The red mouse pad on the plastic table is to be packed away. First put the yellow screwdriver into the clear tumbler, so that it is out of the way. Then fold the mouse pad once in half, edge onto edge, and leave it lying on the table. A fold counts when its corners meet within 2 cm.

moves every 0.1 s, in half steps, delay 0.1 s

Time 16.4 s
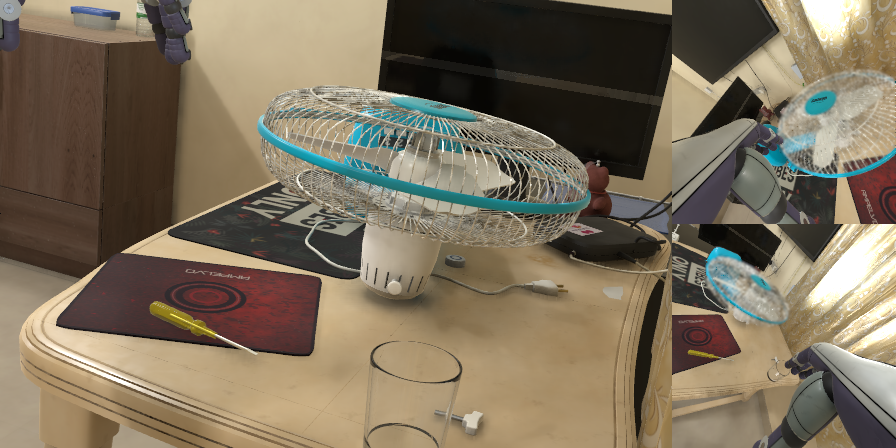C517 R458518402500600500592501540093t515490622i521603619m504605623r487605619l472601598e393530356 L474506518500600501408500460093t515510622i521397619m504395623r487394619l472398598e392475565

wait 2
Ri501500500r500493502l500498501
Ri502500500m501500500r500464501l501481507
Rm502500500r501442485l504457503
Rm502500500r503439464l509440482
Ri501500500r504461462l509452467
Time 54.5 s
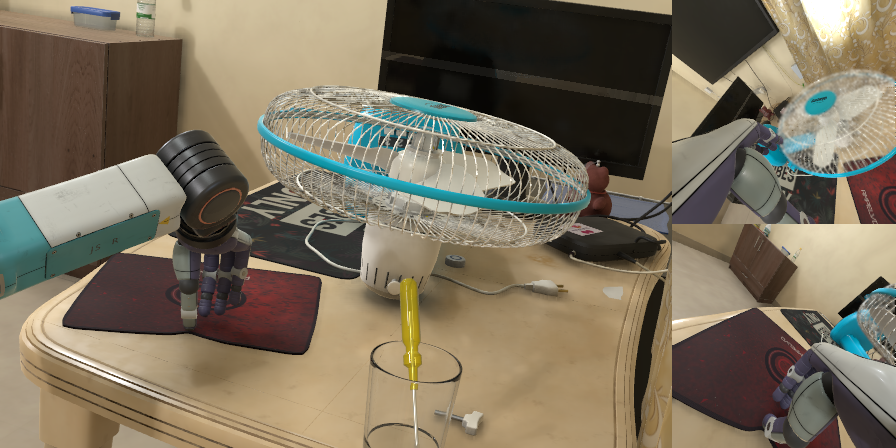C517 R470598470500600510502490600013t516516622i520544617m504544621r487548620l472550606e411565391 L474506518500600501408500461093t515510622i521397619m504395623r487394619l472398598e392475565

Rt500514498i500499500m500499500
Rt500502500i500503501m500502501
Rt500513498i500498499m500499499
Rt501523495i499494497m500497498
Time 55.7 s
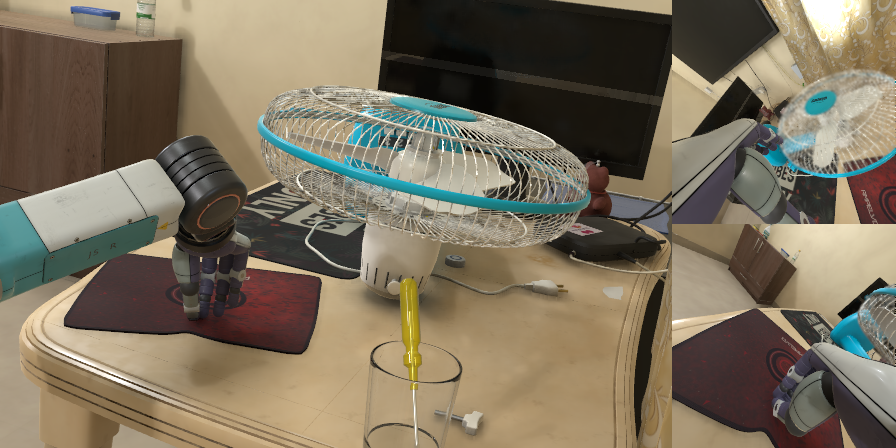C517 R470598470500599511502489599000t515538620i520546618m505544621r487548620l472550606e411566391 L474506518500600501408500461093t515510622i521397619m504395623r487394619l472398598e392475565

R500490498t500496502i501513504m499514501r500512500l500511502
R500492496498500500500t500499502i500508503m499509502r500505499l501506501
R500496496t500496502i500507502m500508501r500507500l501505500
R498498496t500499500i500502500m500503500r500503500
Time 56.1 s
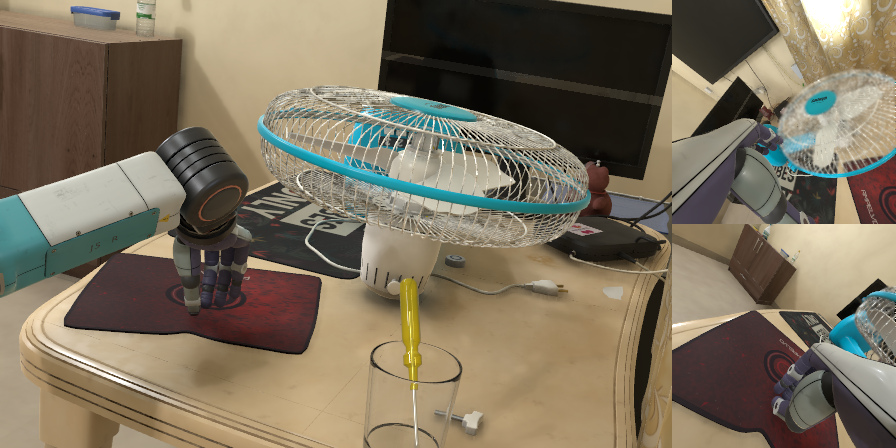C517 R470596470500599510502490599004t515537622i521557622m504556623r488557619l472559608e411565391 L474506518500600501408500461093t515510622i521397619m504395623r487394619l472398598e392475565

R498500496498500500500t500496500i500505501m500505500r500506501l500506500
R500498496t500499500i500501500m500501500r500502500l500502500
R500498496498500500500t500496500i500504501m500503500r500504500l500504500
R500500494
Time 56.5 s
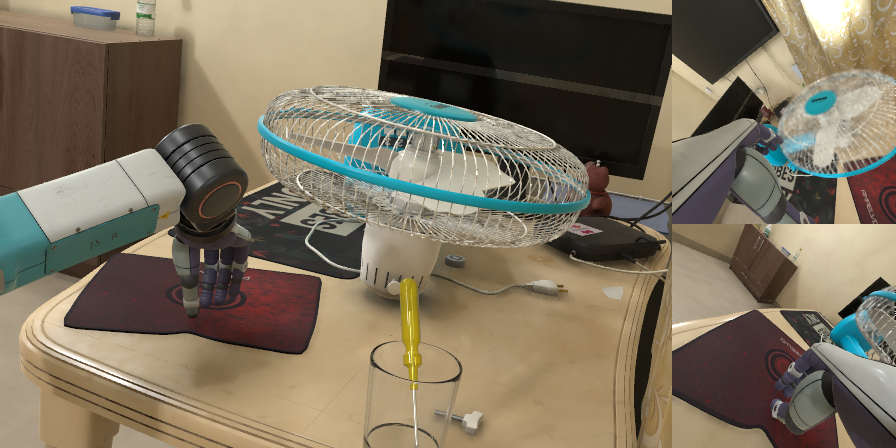C517 R470596469500600509502491600011t515535622i521561622m504561623r488561619l473563608e411564390 L474506518500600501408500461093t515510622i521397619m504395623r487394619l472398598e392475565

R500500494498500500500t500494500i500506501m500506500r500506500l500506500
R498498494t500498500i500501500m500502500r500501500l500502500
R498498496498500500500t500496500i500503500m500504500r500503500l500504500
R500500496t501499500i500501500m500501500r500501500l500501500
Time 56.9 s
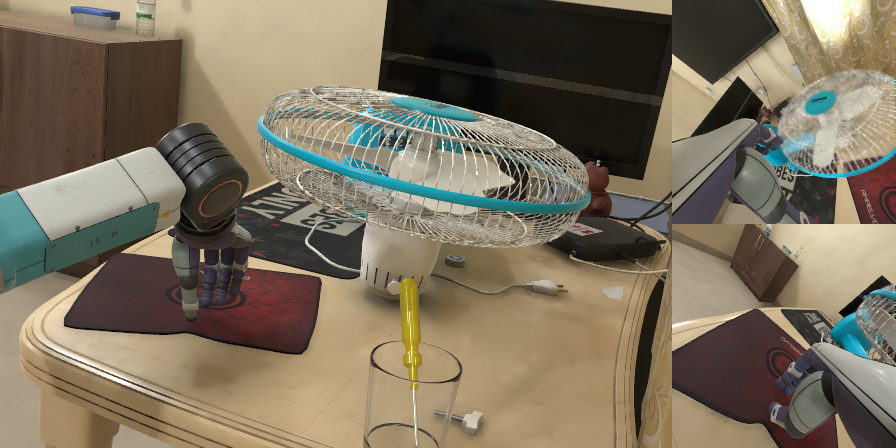C517 R470596468500600508502492600020t514530622i521565623m504565623r488566619l473567608e411564389 L474506518500600501408500460093t515510622i521397619m504395623r487394619l472398598e392475565

R500500494498500500500t501496500i500504500m500504500r500504500l500504500
R500498494t500498500i500501500m500501500r500502500l500501500
R500498496498500500500t500495500i500504500m500504500r500504500l500503500
R500498496t500499500i500501500m500501500r500501500l500501500
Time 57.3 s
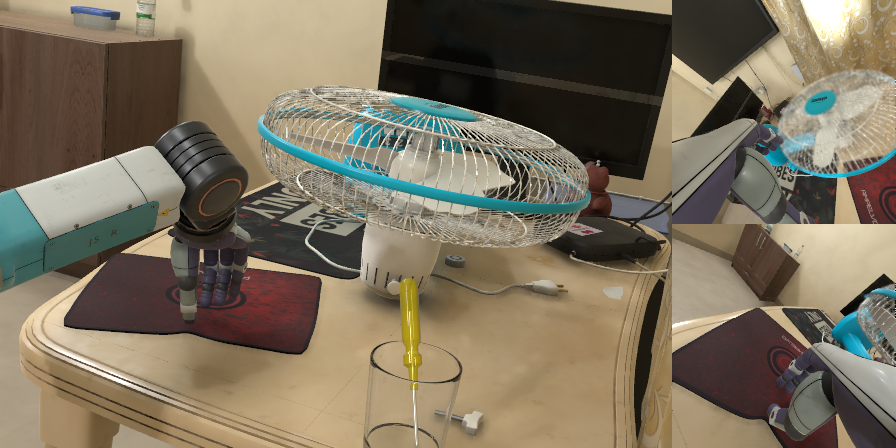C517 R470596466500600507502493600025t515527622i521568623m504568623r488568619l472570608e411563389 L474506518500600501408500460093t515510622i521397619m504395623r487394619l472398598e392475565

R498500496498500500500t500496500i500505500m500504500r500504500l500504500
R498500494t500499500i500502500m500501500r500501500l500502500
R498498496498500500500t500495500i500505500m500505500r500504500l500505500
R500498496t500499500i500501500m500501500r500501500l500501500
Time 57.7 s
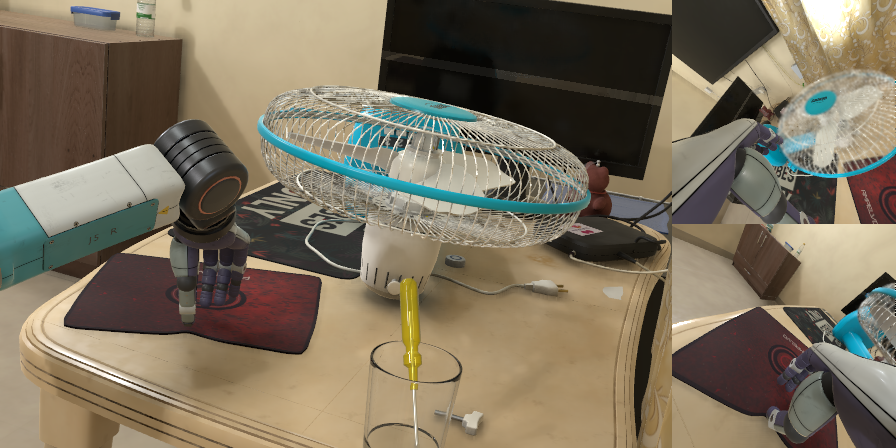C517 R470596465500600505502495600032t515524622i521571623m504571623r488572619l472573608e411563388 L474506518500600501408500461093t515510622i521397619m504395623r487394619l472398598e392475565

Rt500496500i500504500m500504500r500504500l500504500
Rt500493500i500506500m500506500r500507500l500506499
Rt500490500i500509500m500510500r500510500l500509498
Rt500489500i500510500m500511500r500511500l500509498
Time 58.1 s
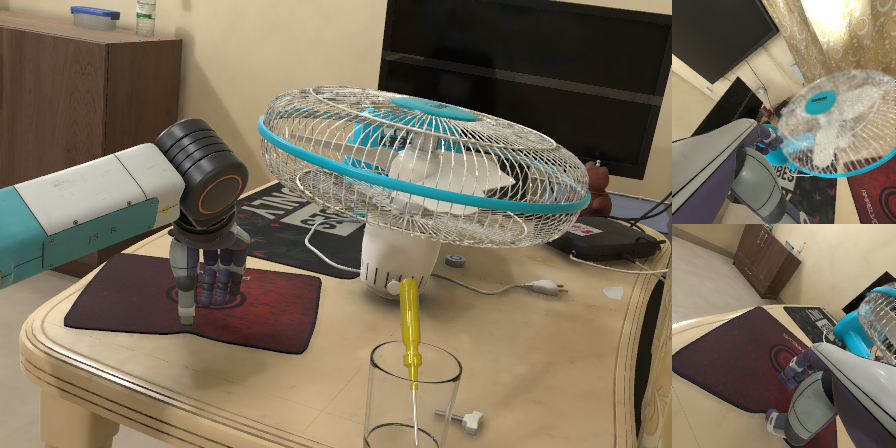C517 R470596465500600504502496600041t515520622i521576623m504575623r488576619l472578607e411563388 L474506518500600501408500461093t515510622i521397619m504395623r487394619l472398598e392475565

Rt500489500i500511500m500511500r500511500l500508498
Rt500491500i500509499m500509500r500509500l500508497
hold
Rr500502500l500503499
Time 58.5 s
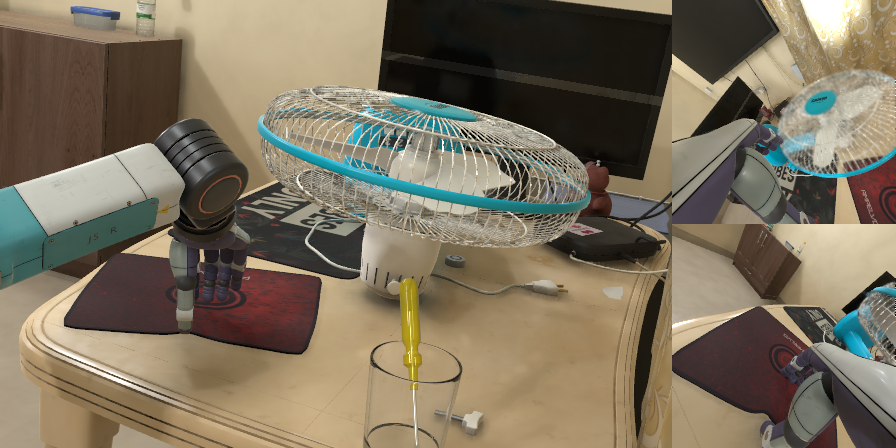C517 R470596465500600504502496600067t515507622i521589623m504589623r488589619l472589604e411563388 L474506518500600501408500461093t515510622i521397619m504395623r487394619l472398598e392475565

hold
R498502500
R500506500
R500510502498500500500
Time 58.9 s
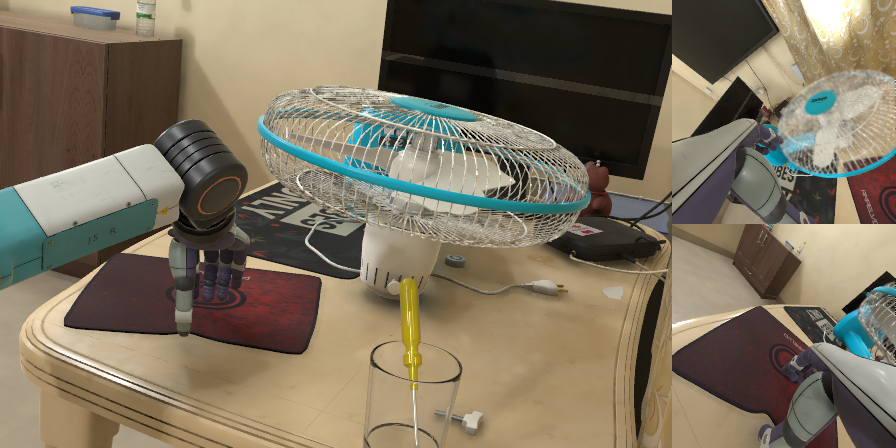C517 R470596465500600505502495600072t515505622i521591622m504591623r488591619l472591603e411563388 L474506518500600501408500460093t515510622i521397619m504395623r487394619l472398598e392475565

R500512502
R498512502
R498510500
R498510500
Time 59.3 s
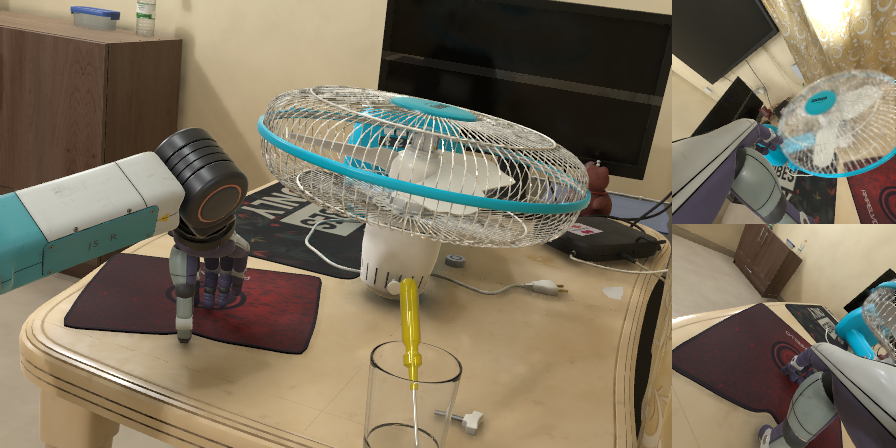C517 R470598465500600504502496600072t515504622i521591622m504591623r488591619l472591603e411563389 L474506518500600501408500460093t515510622i521397619m504395623r487394619l472398598e392475565

hold
R498510500502500500500
hold
hold
R498508500t500503500i500497500m500497499r500497500l500498501
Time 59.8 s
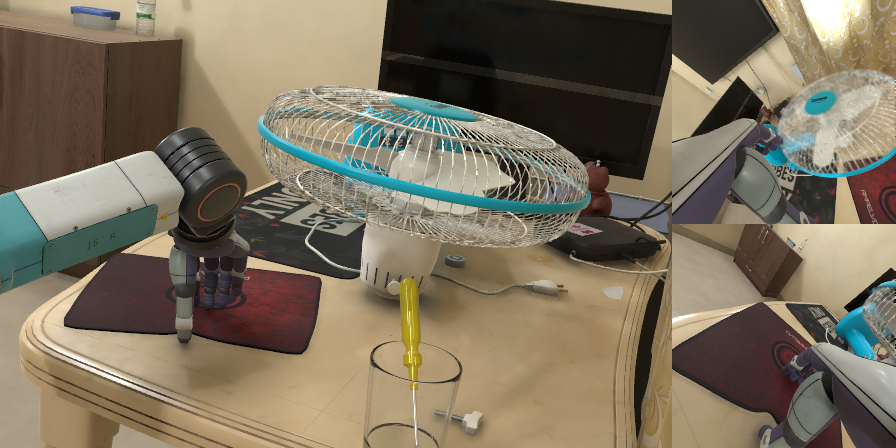C517 R470598465500600503503497600072t515504622i521591622m504591623r488591619l472591603e411563389 L474506518500600501408500461093t515510622i521397619m504395623r487394619l472398598e392475565

Rt500504500i500498500m500499499r500495500l500495502
R498508502t501516500i500492501m500496500r500494500
Rt501523498i500489501m500494500r500495500l500496501
R498508504504500500500t502531496i499485501m500492500
R498506504t502525495i499488500m500493499r500497500l500498501
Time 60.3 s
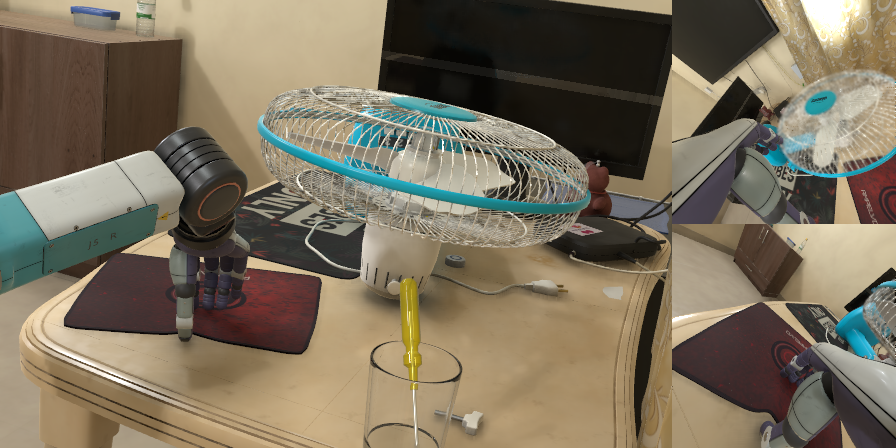C517 R470598465500600503503497600058t515512622i521583623m504587623r488585619l472586605e411563389 L474506518500600501408500460093t515510622i521397619m504395623r487394619l472398598e392475565

R498504502504500500500t501517495i500489499m500494499r500497500l500497501
Rt501513495i500488498m500494499r500496500l500496501
R500504500t501512496i500483497m500491499r500496500l500496501
R500504500500500500500t501509498i500485497m500489499r500493500l500494501
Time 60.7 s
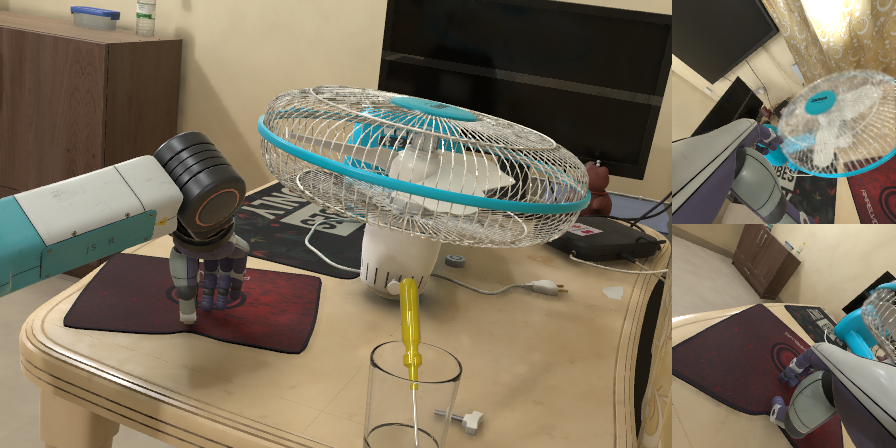C517 R470599466500600506503494600023t517538616i521573623m504578622r488582619l472583606e411564389 L474506518500600501408500460093t515510622i521397619m504395623r487394619l472398598e392475565

R500502500502500500500t498481507i500504501m500502502r500499500l500501500
R498502500m500502502r500497500l501500500
Rt498482505i500507501m500501501r500495500l501495501
Rt499485503i500506500m500499500r500495500l500494501
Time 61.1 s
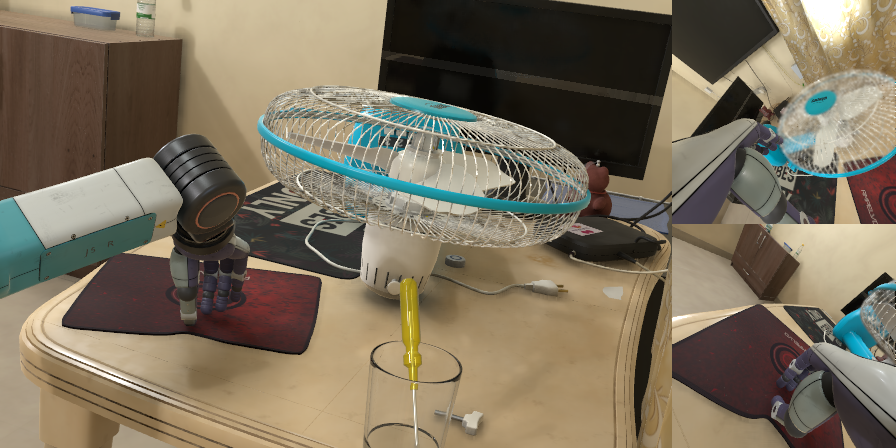C517 R470599467501600507503493600021t516535619i521568623m504574623r488578620l472581607e411564389 L474506518500600501408500461093t515510622i521397619m504395623r487394619l472398598e392475565

Rt499484504i500502500
R500504496t499482504l500499500
Rt498481504i500499500
Rt498480503
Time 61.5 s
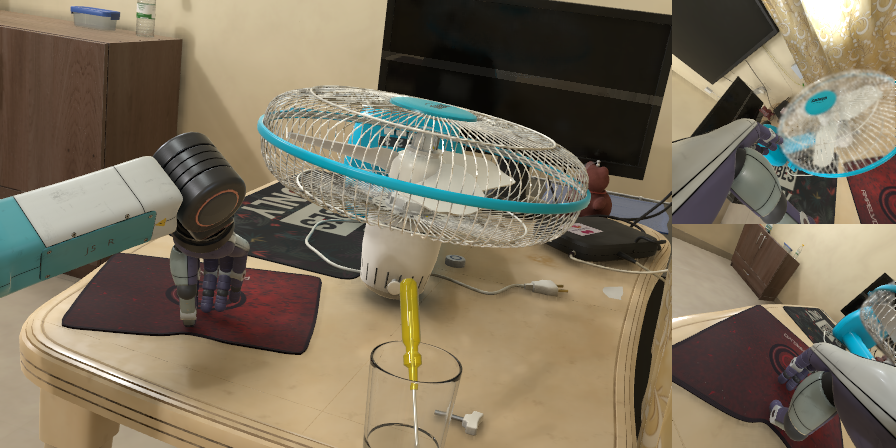C517 R470599467501600507503493600027t516531620i521573623m504573623r488573620l472575608e411564389 L474506518500600501408500461093t515510622i521397619m504395623r487394619l472398598e392475565

Rt498479503r500501500
R500504494t498478503
R500502494t498476502i500503500m500502500r500503500l500503500
R500498494t498477502
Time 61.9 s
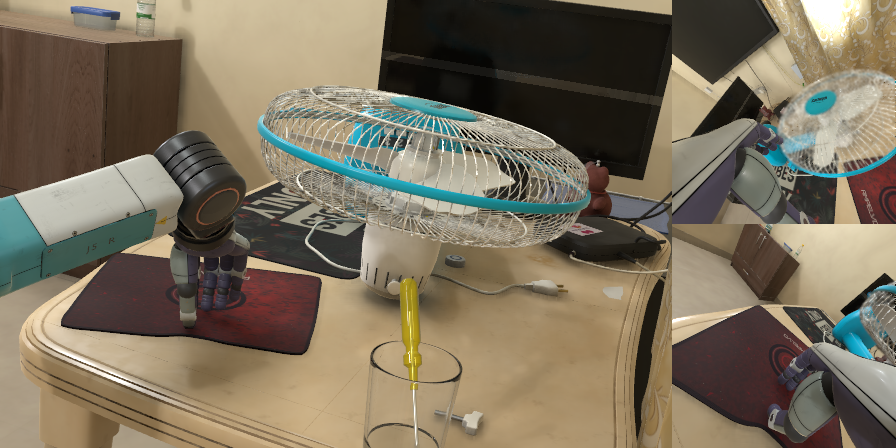C517 R470598467501600507503493600032t515526621i521572623m504573623r488573620l472575607e411564389 L474506519500600501408500461093t515510622i521397619m504395623r487394619l472398598e392475565

R500494494t499478501i500504500m500504500r500503500l500504500
R500492496t500482500r500503500
R498492496t500490499i500504500m500504500r500504500l500504499
R498494496498500500500t501508499m500503500
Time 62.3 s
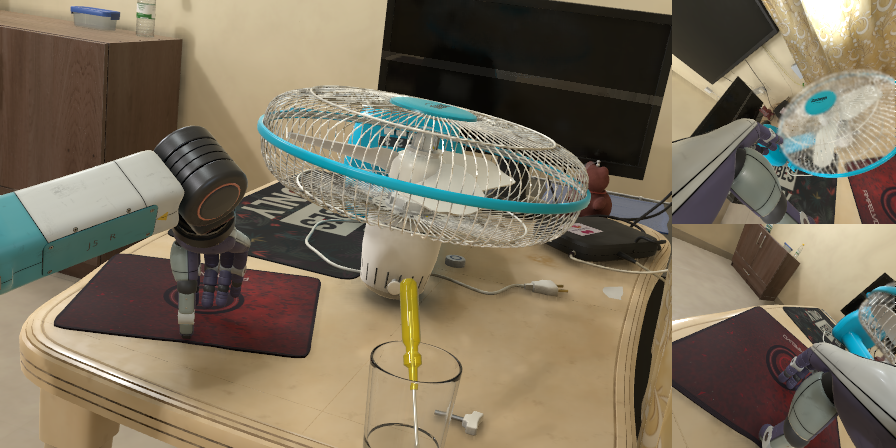C517 R470597467500600506503494600059t514503623i521576623m504577623r488577620l472579607e411564389 L474506518500600501408500460093t515510622i521397619m504395623r487394619l472398598e392475565

R500498496t501506500i500497500m500499500
R500498496498500500500t501501500i500502500m500502500r500502500
R500498496498500500500t500504500i500506500m500505500r500505500l500504499
R500500496498500500500
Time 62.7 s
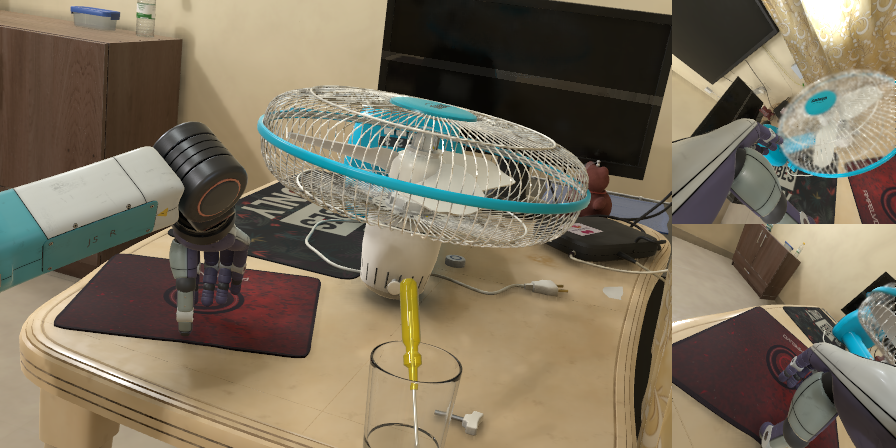C517 R470596466500600505503495600056t515506622i521577623m504578623r488580620l472582606e411563388 L474506518500600501408500460093t515510622i521397619m504395623r487394619l472398598e392475565

R498502496498500500500
R498504498498500500500i500501500
R500506500
R500508500
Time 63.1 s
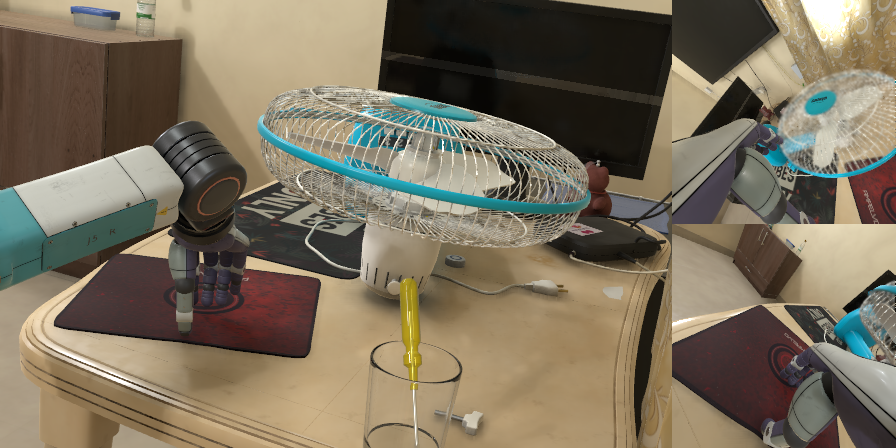C517 R470597465500600504503496600058t515511622i521584623m504583623r488584620l472585605e411563388 L474506518500600501408500461093t515510622i521397619m504395623r487394619l472398598e392475565

R500508500
R498506500
R498506500
Rt501501500
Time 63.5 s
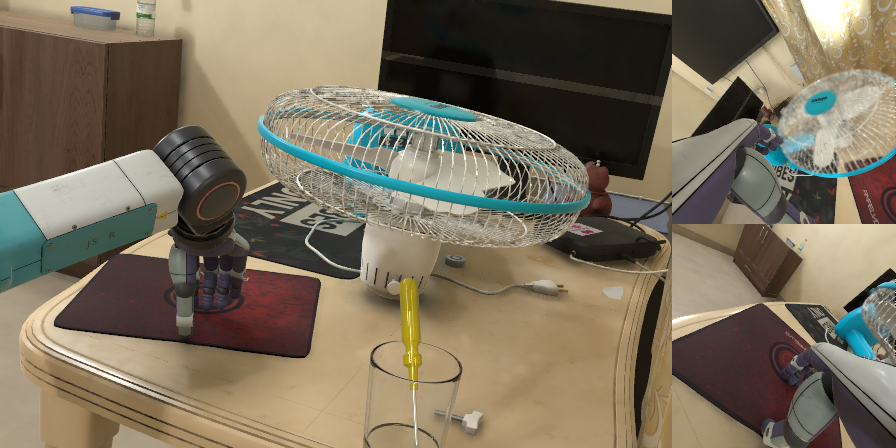C517 R470598465500600503503497600058t514511622i521584623m504583623r488584620l472585605e411563388 L474506518500600501408500461093t515510622i521397619m504395623r487394619l472398598e392475565

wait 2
R498504500t501501500
R498500500
R498494500
R500490500t501499500i500502500m500502500r500502500l500502499
R500488496
R498490494t500498500m500502500
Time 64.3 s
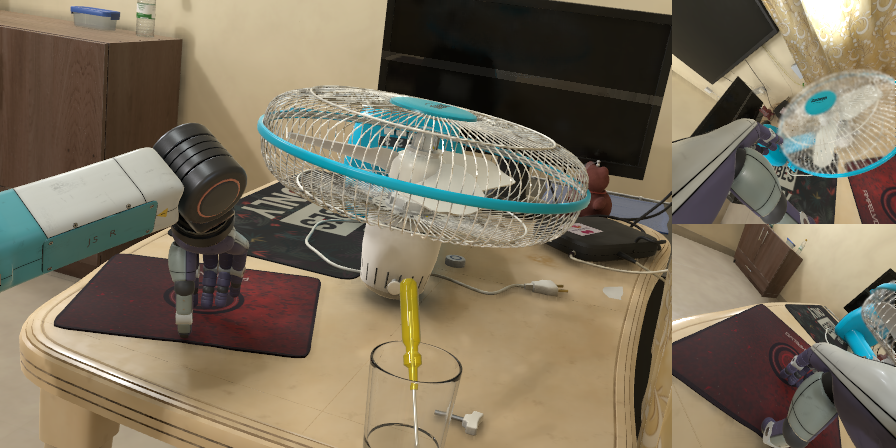C517 R470597465500600503503497600058t515511622i521584623m504584623r488585620l472586605e411563388 L474506518500600501408500460093t515510622i521397619m504395623r487394619l472398598e392475565

R498496492t500496500i500503500m500504500r500503500l500502499
R498500490500502500500t500498500i500501500m500502500r500502500l500501500
R498502488t500495500i500504499m500505500r500505500l500504499
R498502490
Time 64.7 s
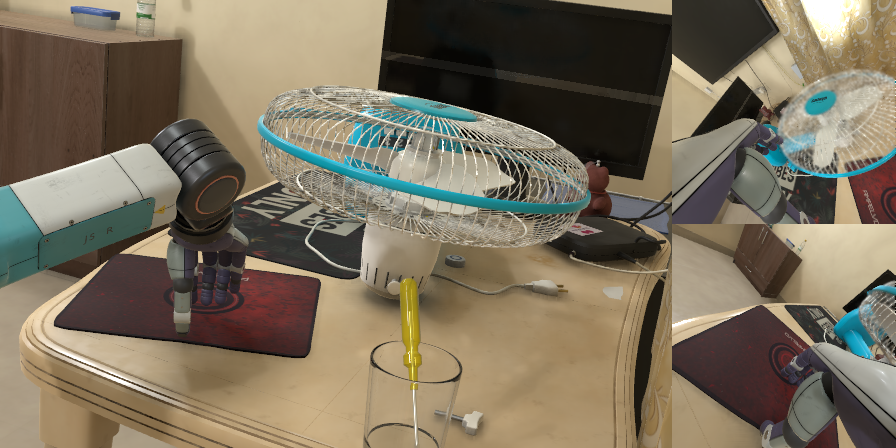C517 R470596463500600503503497600064t515508622i521588623m504587623r488588620l472588605e411562387 L474506518500600501408500460093t515510622i521397619m504395623r487394619l472398598e392475565

R498504494
R498506496
R498508498
R500508500
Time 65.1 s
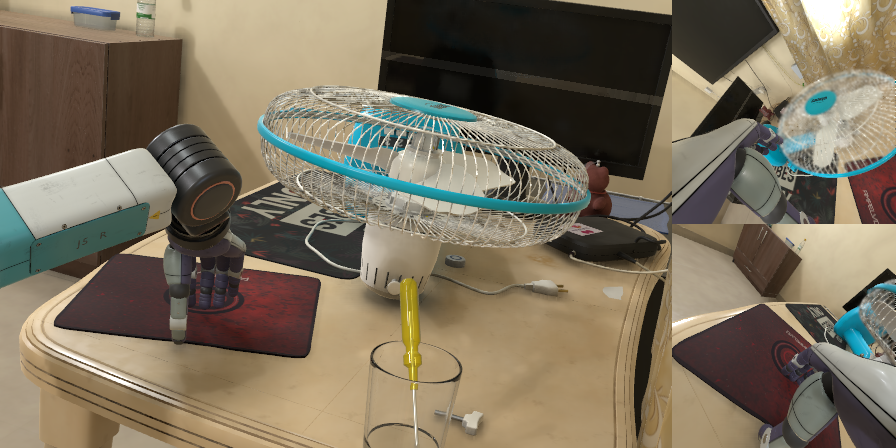C517 R469597461500600503504497600071t515505622i521590622m504591623r487591620l472591603e410562386 L474506518500600501408500461093t515510622i521397619m504395623r487394619l472398598e392475565

R500506500
R500504500
hold
hold
Rt500501500i500497501r500497500l500498501
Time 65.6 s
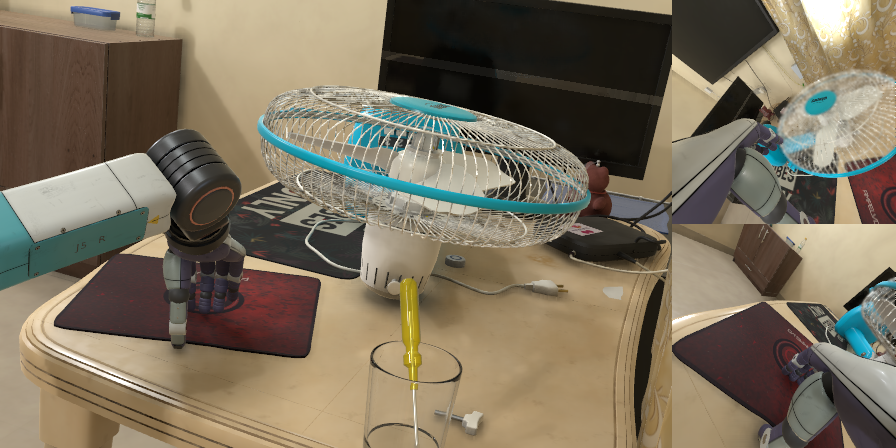C517 R469598461500600503504497600071t515505622i521590622m504591623r487591620l472591603e410562386 L474506518500600501408500461093t515510622i521397619m504395623r487394619l472398598e392475565

R498502502t500505500i500492501m500498500r500494500l500495502
Rt500511500i500489501m500497500
R500502504t500512500i500491500r500494500l500494502
Rt500515499i500492500m500496500r500496500
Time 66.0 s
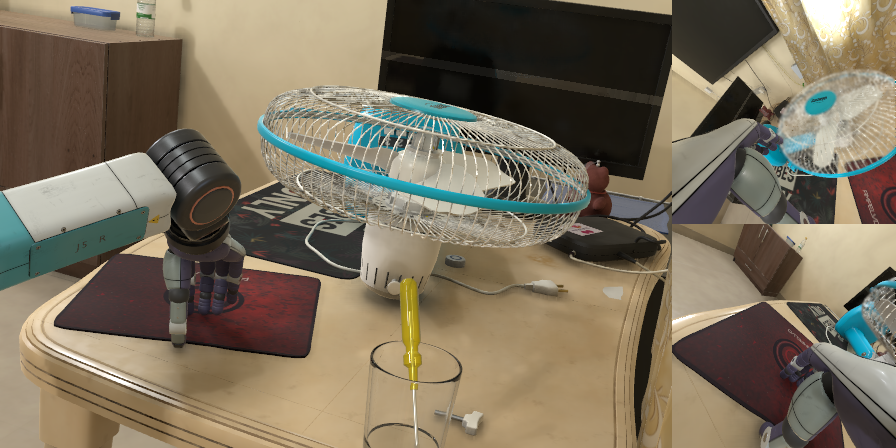C517 R469598462500600503504497600061t515509622i521582623m504589623r488586620l472587605e410562386 L474506518500600501408500461093t515510622i521397619m504395623r487394619l472398598e392475565

R498502502502500500500t500509499i500496500r500495500l500496501
R498502502t500511499i500494500m500494500r500495500l500496501
R500502504t501511498i500493499m500493499r500494500l501495501
R500502504502500500500t501511498i500492499m500493499r500494500l501495501
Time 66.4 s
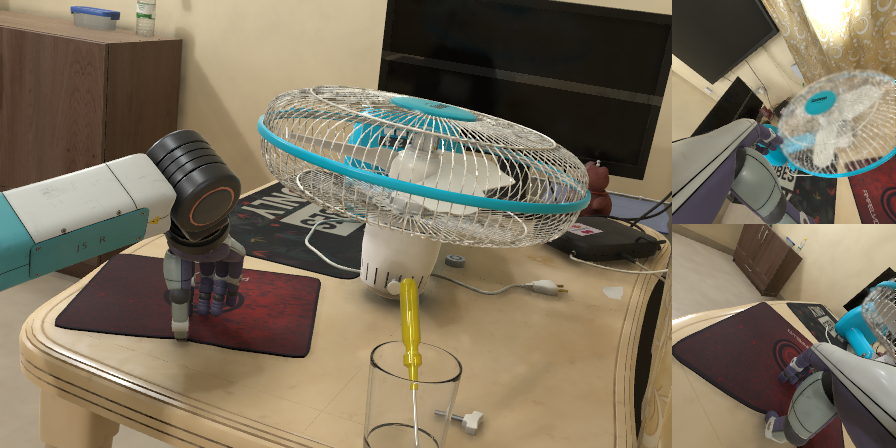C517 R469599462500600503503497600044t515520621i521574623m504584623r488580620l472581607e410563386 L474506518500600501408500460093t515510622i521397619m504395623r487394619l472398598e392475565

Rt501510498i500493499m500494500r500494500l500495501
Rt500506499r500495500l500496501
Rt500503500m500497501r500495500l500495500
Rt500502500m500497500r500495500
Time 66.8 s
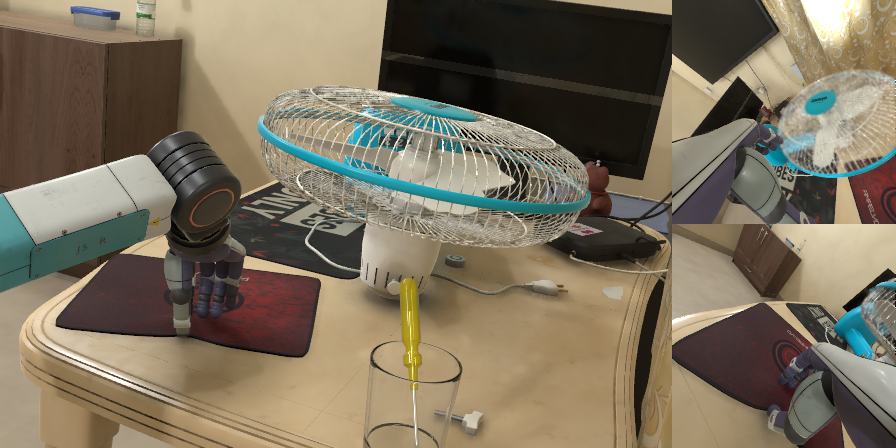C517 R469599462500600504503496600033t516526620i521571623m504577623r488573620l472575608e410563386 L474506518500600501408500461093t515510622i521397619m504395623r487394619l472398598e392475565

Rt500500501i500497500m500498500r500498500l500498500
R500500500502500500500t499497501i500502500r500503500l500502500
Rt500498501i500501500r500502500l500501500
R500502502t500504500i500498500m500498500r500498500l500497500
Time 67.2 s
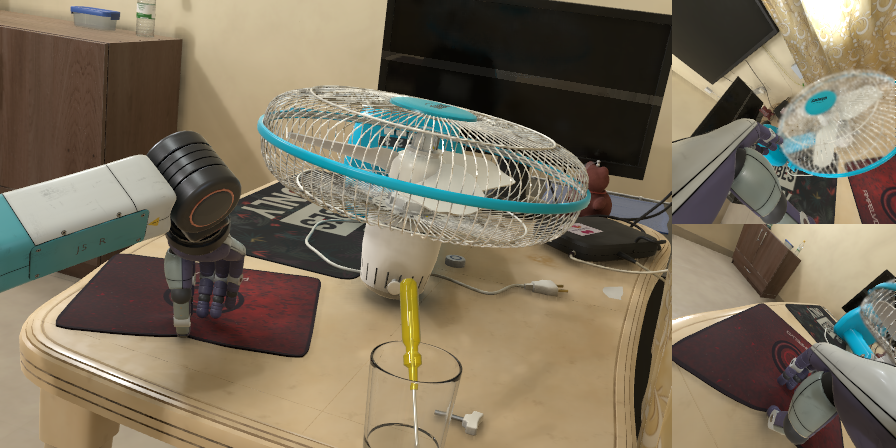C517 R469598463500600505503495600033t516525621i521571623m504575623r488572620l472573608e409563386 L474506518500600501408500461093t515510622i521397619m504395623r487394619l472398598e392475565

R500502502502500500500t500510498i500494500m500497500
Rt501515496i500492499m500496499
R500504502502500500500t501516496i500492499m500495499r500497500l500498500
R498502502502500500500t501514496i500491498m500495499r500497500l500497500
R498502502504500500500r500497500
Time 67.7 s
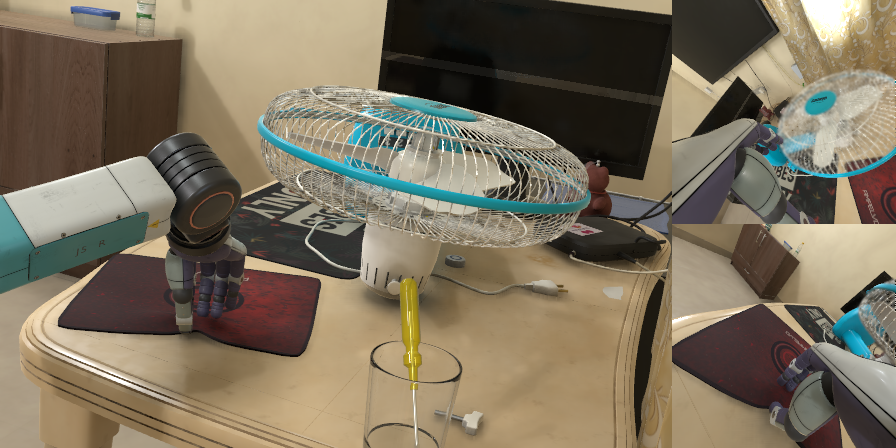C517 R470598463501600506504494600023t515531620i521569623m504570622r488568620l472570608e409563386 L474506518500600501408500461093t515510622i521397619m504395623r487394619l472398598e392475565

Rt501507498i500492499m500497500r500497500l500497500
R500500502502500500500m500497500r500497500l500497500
R498500502502500500500t499489505i500508502m500502501l500499500
Rt499491505i500505501m500499501r500496500l500496500
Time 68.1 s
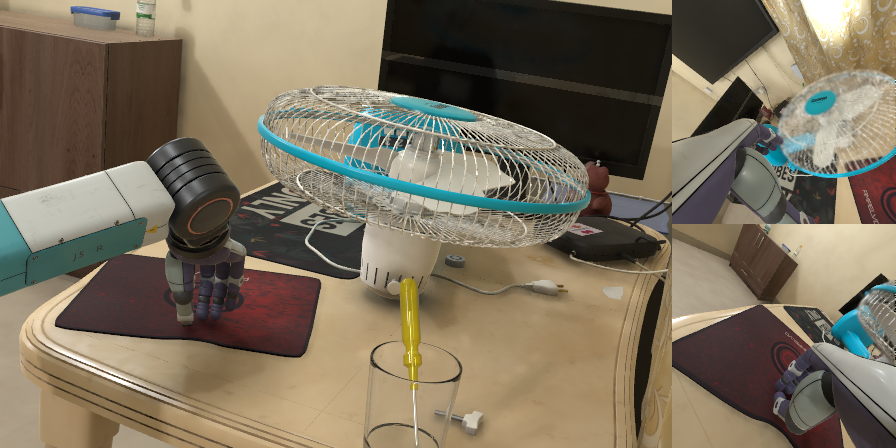C517 R469599464500600508504492600005t516543617i521559622m504566622r488564620l472566608e409564387 L474506518500600501408500460093t515510622i521397619m504395623r487394619l472398598e392475565

R500498500t499495504i500500501m500496501r500495500l500496500
Rt499498503m500491501l500496500
Rt499499502m500496500r500496500l500496500
Rt499499501i500497499m500495500
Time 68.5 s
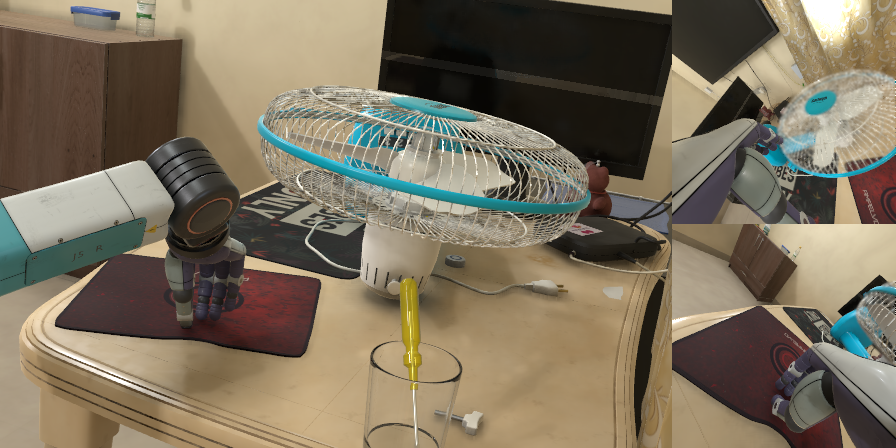C517 R469598464501600509504491600008t516540621i521562623m504562623r488559620l472562608e409564387 L474506518500600501408500460093t515510622i521397619m504395623r487394619l472398598e392475565

R500502500t499500501i500496499m500495500r500497500l501496500
Rt499501501i500498500r500494500l501496500
Rt499502501i500501500m500495500l500496500
Rt499503501m500494500r500494500l500496499
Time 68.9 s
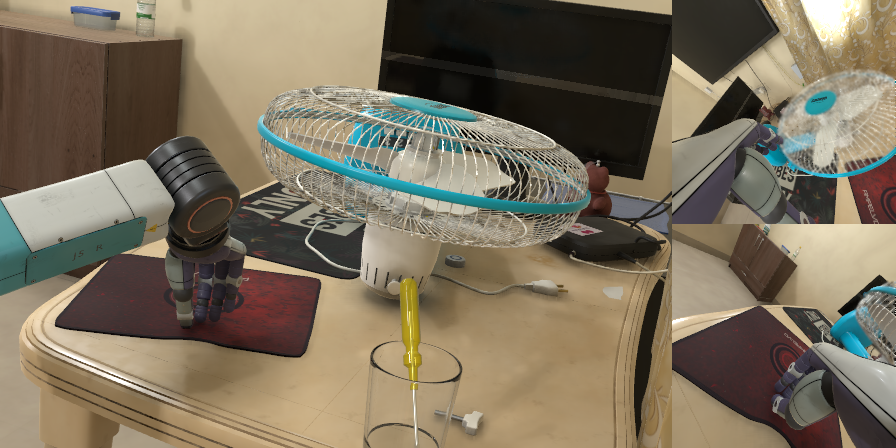C517 R469598464501600509504491600002t516541621i521558622m504556623r488555620l473557608e409564387 L474506518500600501408500461093t515510622i521397619m504395623r487394619l472398598e392475565

Rt499504500i500498500m500494500r500495500l500495499
Rt499505500i500496499m500494500l500496499
Rt499500500i500495499l500497499
Rt498500499i500496499
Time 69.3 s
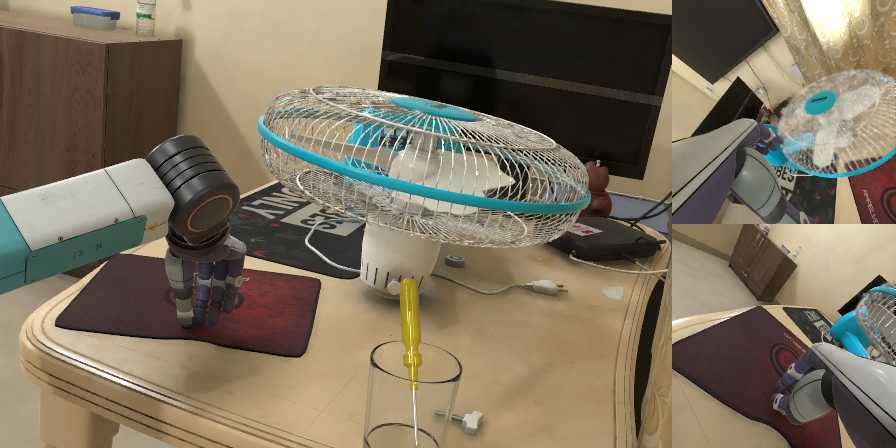C517 R469598464501600509504491600000t517542623i521558622m504549623r488548620l472552606e409564386 L474506518500600501408500460093t515510622i521397619m504395623r487394619l472398598e392475565

Ri500497499l500499500
Ri500496499
hold
hold
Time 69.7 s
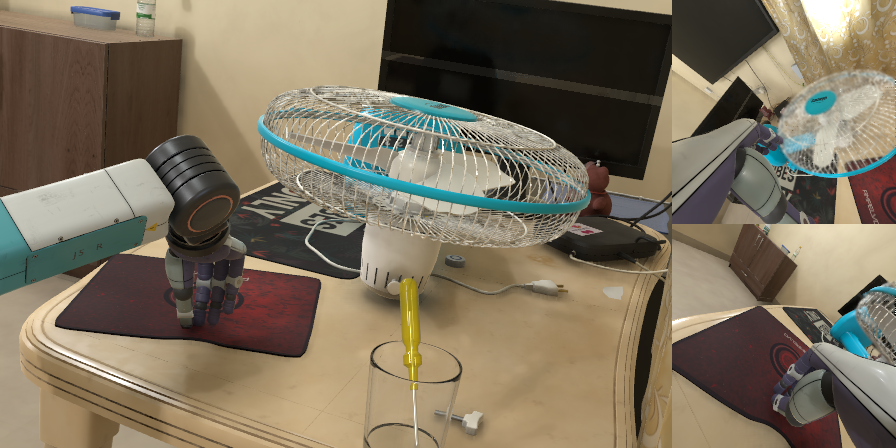C517 R469598464501600509504491600000t516541622i521554621m504547623r488548620l472550606e409564386 L474506518500600501408500461093t515510622i521397619m504395623r487394619l472398598e392475565

R500500500t499500500i500496499
R500496500t498500500i500502501m500510502r500507500l500507501
R500492500t498496500i500506502m500511501r500507499l500510502
R498488500t499500500i500502501m500506500r500504499l500505501
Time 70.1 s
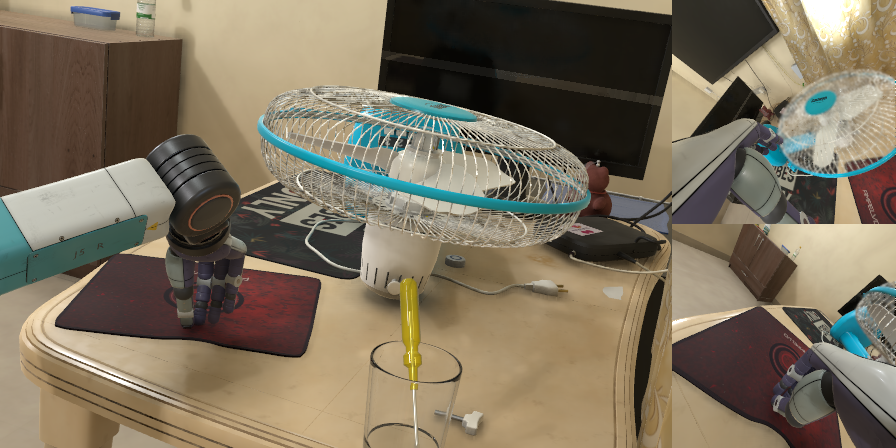C517 R469598464500600509504491600000t515540622i521553621m504552624r488551620l472553607e409564386 L474506518500600501408500460093t515510622i521397619m504395623r487394619l472398598e392475565

R498488500t500497500i500503501m500504499r500506500l500505500
R500492498498500500500t500500499i500501500m500500498r500504500l500501500
Rt500496500i500504501m500504499r500506500l500507500
Rt500499500i500501500m500501499r500501500l500501500
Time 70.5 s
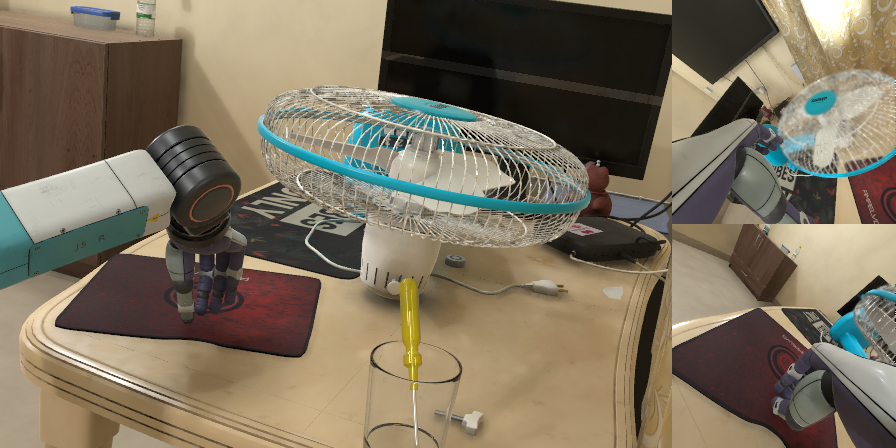C517 R469596464500600508504492600004t515538622i521557622m504557623r488557619l472559608e409563386 L474506518500600501408500460093t515510622i521397619m504395623r487394619l472398598e392475565

Rt500496500i500504501m500504500r500504500l501504500
hold
R500498498498500500500t500494500i500506501m500506500r500506500l500505500
Rt500497500i500502500m500502500r500502500l500502500
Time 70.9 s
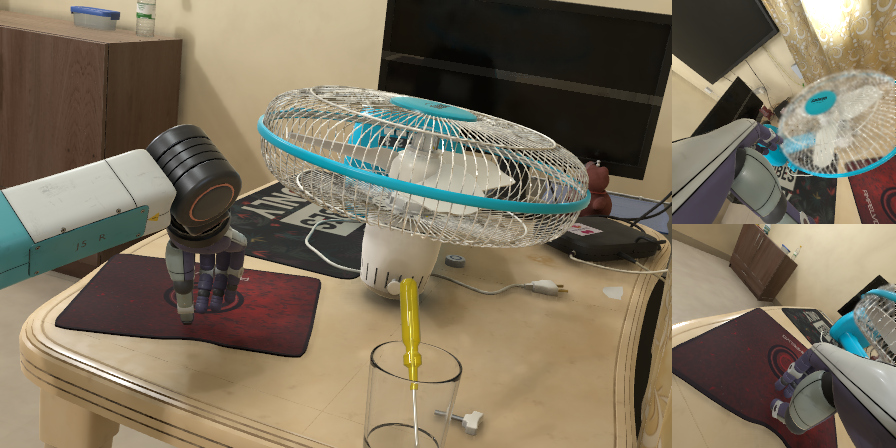C517 R469596464500600508504492600012t515535622i521561623m504561623r488561619l473564608e409563386 L474506518500600501408500461093t515510622i521397619m504395623r487394619l472398598e392475565

Rt500495500i500504500m500504500r500505500l500505500
Rt500498500i500501500m500501500r500501500l500501500
R498498500498500500500t501495500i500505500m500504500r500504500l500504500
Rt501498500i500502500m500502500r500502500l500502500
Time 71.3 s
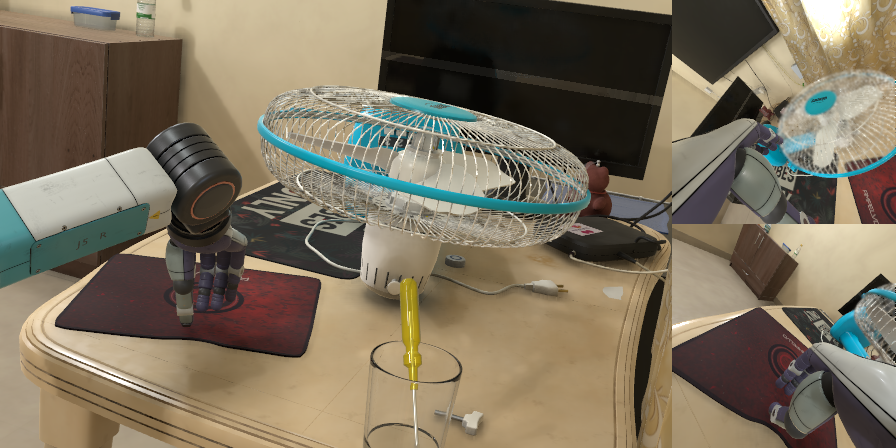C517 R469596463500600507504493600020t514530622i521565623m504565623r488566619l472567608e410562386 L474506518500600501408500460093t515510622i521397619m504395623r487394619l472398598e392475565

R500498498t500495500i500505500m500505500r500505500l500505500
Rt500498500i500502500m500502500r500502500l500502500
R500500498498500500500t500495500i500505500m500505500r500505500l500505500
Rt500498500i500502500m500502500r500502500l500502500
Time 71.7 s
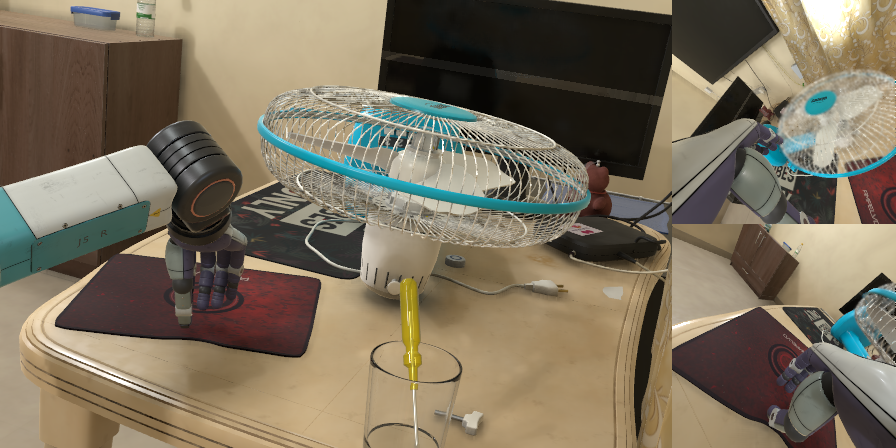C517 R469596463500600506504494600028t515526622i521569623m504569623r487570619l472571608e410562386 L474506518500600501408500460093t515510622i521397619m504395623r487394619l472398598e392475565

Rt500495500i500505500m500505500r500505500l500505500
Rt500498500i500502500m500502500r500502500l500502500
R498498498498500500500t500495500i500505500m501505500r500505500l500504499
Rt500498500i500502500m501502500r500502500l500502500
